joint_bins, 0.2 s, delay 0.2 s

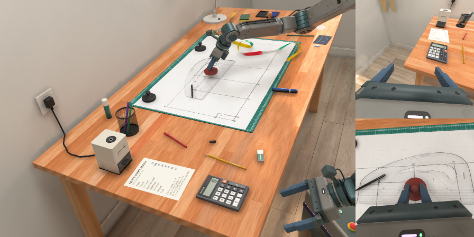R joints 7 53 86 33 -71 42, 557 -677 70, 37 -34 -86, -67 -74 0, 25. L joints 15 13 96 38 -55 -31, 700 250 97, 79 -37 -50, -45 -89 -5, 110. Torso joints 737. Camera 1067 736 832, -17 -80 -58, -95 29 -11

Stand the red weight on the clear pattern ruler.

128 125 125 126 132 127 1 128 128 128 128 128 128 255 128
